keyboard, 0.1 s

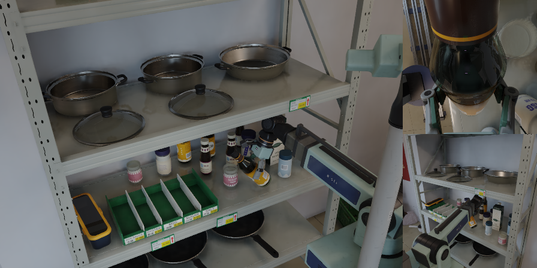R 165 973 1320, -37 92 -13, -34 0 94, 65. Base. Camera 1075, -2 51 86, 100 5 0

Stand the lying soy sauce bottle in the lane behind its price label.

> a2 r2 k1 j4 x10
